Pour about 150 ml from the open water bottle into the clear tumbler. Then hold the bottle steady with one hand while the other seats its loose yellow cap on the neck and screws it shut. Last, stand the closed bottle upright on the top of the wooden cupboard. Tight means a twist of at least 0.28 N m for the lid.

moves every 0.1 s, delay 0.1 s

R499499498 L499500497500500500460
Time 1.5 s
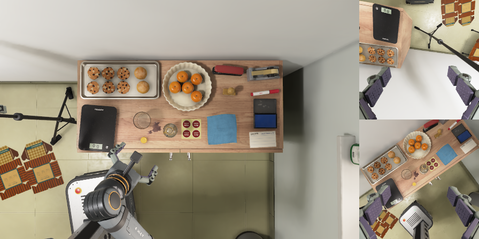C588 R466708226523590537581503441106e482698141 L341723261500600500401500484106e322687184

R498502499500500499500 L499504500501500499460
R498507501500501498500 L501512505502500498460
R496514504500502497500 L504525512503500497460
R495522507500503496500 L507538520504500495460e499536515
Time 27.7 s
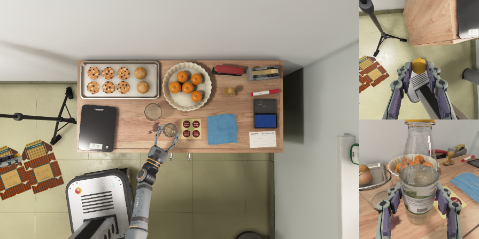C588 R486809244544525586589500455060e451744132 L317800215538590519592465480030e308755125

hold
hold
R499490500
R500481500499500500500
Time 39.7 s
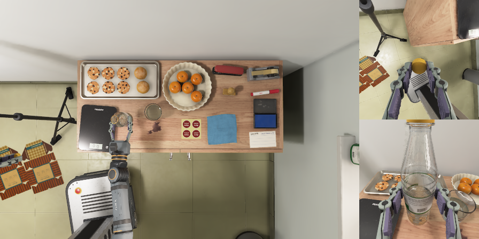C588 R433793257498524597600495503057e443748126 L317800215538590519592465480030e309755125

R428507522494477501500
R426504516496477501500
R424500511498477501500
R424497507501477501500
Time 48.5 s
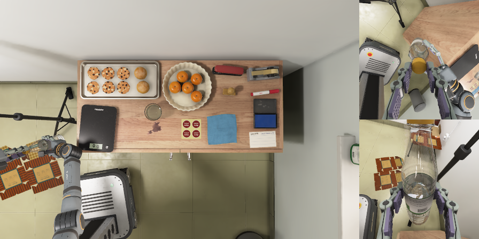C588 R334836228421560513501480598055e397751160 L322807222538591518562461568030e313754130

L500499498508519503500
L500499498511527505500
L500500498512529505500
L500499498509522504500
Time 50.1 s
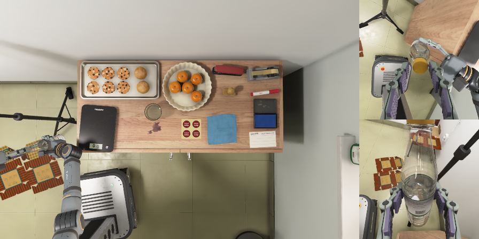C588 R334836228421559513501480598055e397751160 L322807221538591519583458537047e312754130

L500499499
L499496498
L497491497
L494484496
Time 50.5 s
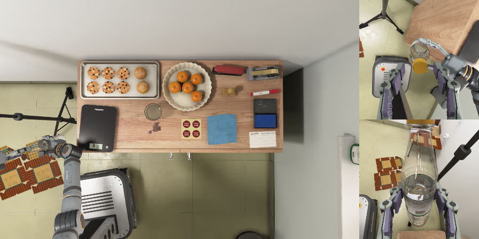C588 R334836228421560513501480598055e397750160 L321807221538591519583458536058e312754130

L491478495
R501497503501501500500 L490476495
R502495511504503500500 L492479495
R504491523507507501500 L494485496
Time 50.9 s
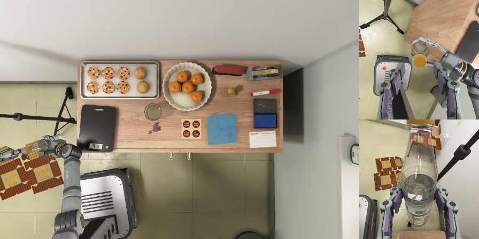C588 R334836229421559513501479598055e397750160 L319801220538591519583458536058e311755129

R507487536510510502500 L497491497
R511482546512514504500
R515476551513516507500
R519469549512517510500
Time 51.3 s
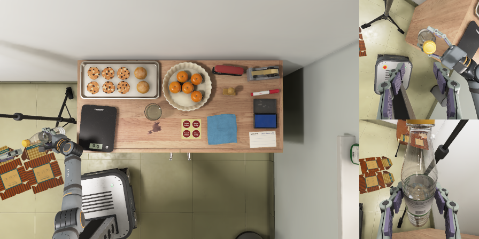C588 R336832240421555528513469594055e398750162 L318798219538591519583458536058e310755129

R523463544510517514500
R527458538508516517500
R533455531507514519500
R539454524506513520500
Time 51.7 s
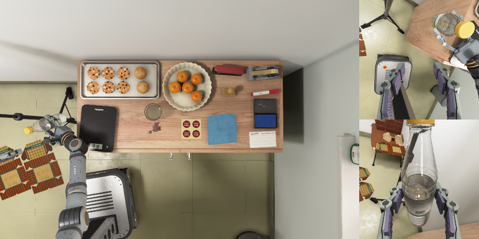C588 R344821255421539548534463586055e402750163 L318798219538591519583458536058e310755129

R545453519505511521500
R551454515504510520500
R557457511503509518500
R562462507502509515500
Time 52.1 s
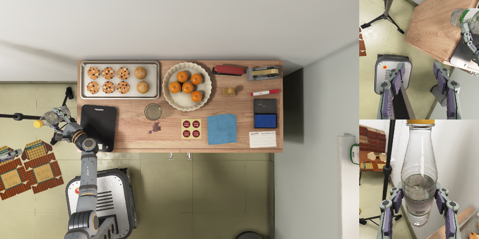C588 R358807261422519559552469579055e410752160 L318798219538591519583458536058e309755129

R565466504501508513500
R567472503499508509500
R569478502497508506500
R571484502495508503500
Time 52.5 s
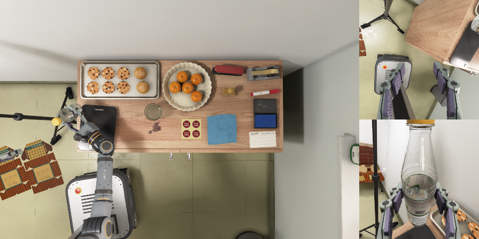C588 R379797263425509566563477574055e422753154 L318798219538591519583458536058e309755129

R572489502494509500500
R573494503493511498500
R573499502492513496500
R574503501491515495500
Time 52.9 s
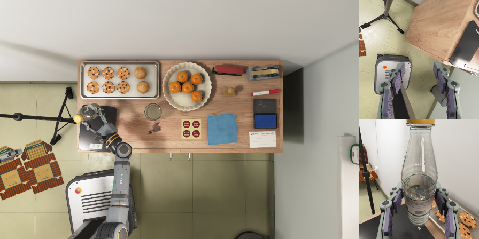C588 R403794264432514572570482569055e435750150 L318798219538591519583458536058e309755129

R574506499491516494500
R569509492491518496500
R561513482492520501500
R548514471495520507500
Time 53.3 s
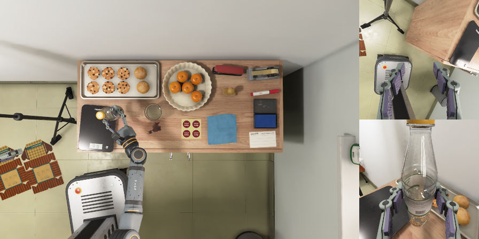C588 R426796263447525581580485557055e447745145 L318798220538591519583458536058e309755129

R532512460498519512500
R529507457499517512500
R537504458497516509500
R541507468496513504500
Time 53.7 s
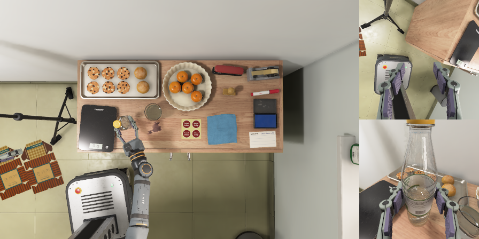C588 R438799252461522590591496540055e453743134 L318798219538591519583458536058e309755129

R535517479496509501500
R522523490
R509523495
R501517498
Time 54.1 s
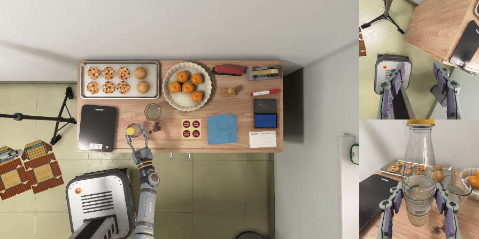C588 R448805245469525592595500532055e457739129 L318798219538591519583458536058e309755129

R497512498
R498507497
hold
hold
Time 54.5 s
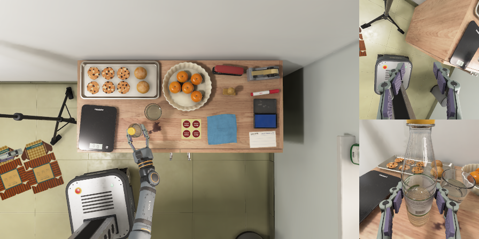C588 R448809245470525592595500531055e453742131 L318798219538591519583458536058e309755129

R499499499
hold
hold
hold
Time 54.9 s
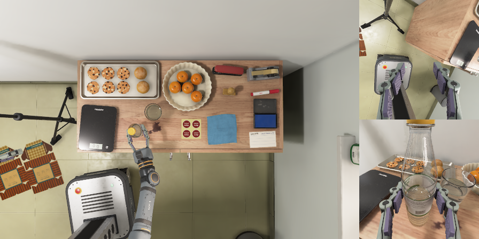C588 R448809245470525592595500531055e453742131 L318798219538591519583458536058e309755129

hold
L498499499
hold
hold
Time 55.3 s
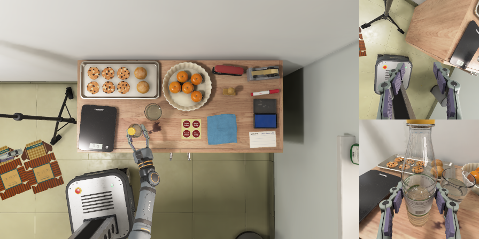C588 R448809245470525592595500531055e453742131 L318798219538591519583458536058e309755129

hold
hold
R499498499500500500527
hold
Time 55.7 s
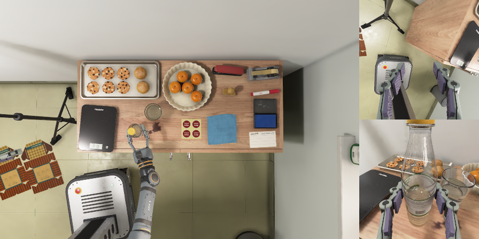C588 R448809245470525592595500531055e453742131 L318798219538591519583458536058e309755129

hold
hold
L499500499
hold
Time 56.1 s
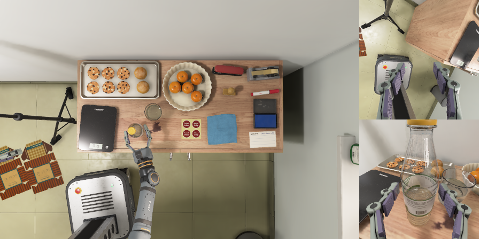C588 R448809245470526592595500531083e453742131 L317798219538591519583458536058e309755129

R501498495
R503497488 L499499499
R507494476
R511491464
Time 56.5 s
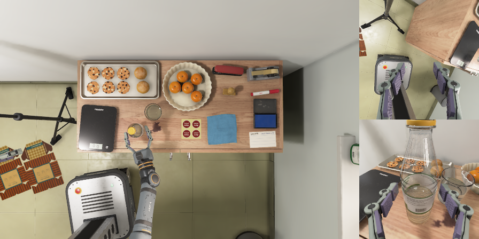C588 R449809243470526592595500531083e454742130 L317798220538591519583458536058e309755129

R514489455
R515488452
R514489457
R511491466
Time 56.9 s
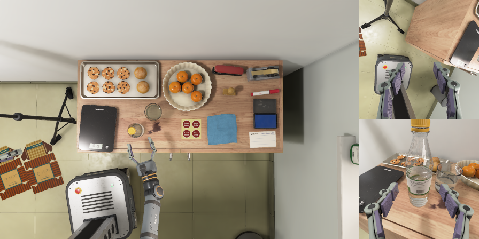C588 R453806229470526592595500531082e461735121 L317798219538591519583458536058e309755129

R507493478
R503496488
hold
hold
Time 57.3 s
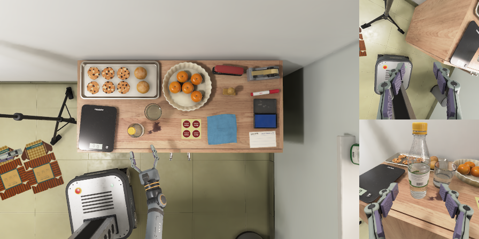C588 R455804222470526592595500531082e465729117 L317798219538591519583458536058e309755129

R499499498
hold
hold
hold
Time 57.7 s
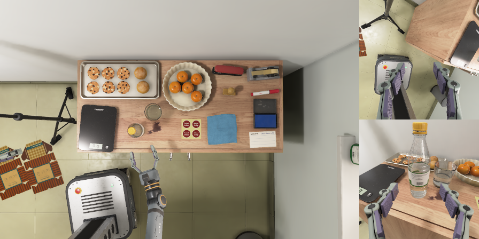C588 R455804222470526592595500531082e465728117 L317798219538591519583458536058e309755129

hold
hold
hold
hold
